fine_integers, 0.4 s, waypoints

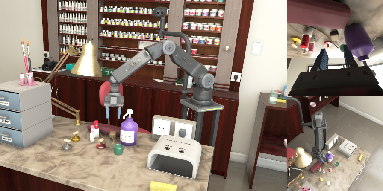R 551 -6 120, 16 39 -91, -92 39 0, 44. Camera 954 1119 572, -43 -86 -27, -90 44 6
55094,-627,11986,-15246,23013,3400,4424

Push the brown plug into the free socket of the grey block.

56035,1876,4771,-13166,19650,5947,4424
